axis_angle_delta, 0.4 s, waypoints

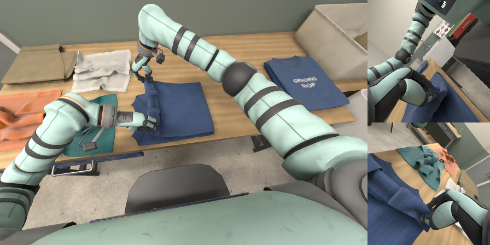R 546 71 901, 0 -21 -98, 1 98 -21, 3, tips 14 34 103, 18 50 105, 2 49 104. L 326 68 901, 0 -37 -93, 0 93 -37, 2, tips 14 -36 102, 18 -51 105, 4 -51 105. Base. Head -9 54. Camera 158 -10 1291, 41 -9 -91, -15 -99 3

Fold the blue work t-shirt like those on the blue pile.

right position: -0.1 1.9 -3.3; rotation: -1.00 -0.06 -0.07 1.7; gripper: 0.0; thumb: 0.5 3.4 -2.2; index: -0.2 -2.6 -1.3; middle: 0.2 -1.1 -0.6
left position: -0.1 2.0 -3.3; rotation: -1.00 0.01 -0.01 3.4; gripper: 0.0; thumb: 0.4 -3.1 -2.1; index: -0.2 2.6 -1.4; middle: 0.0 1.3 -0.6
base: 0.0 0.0 0.0
head: -0.1 0.0
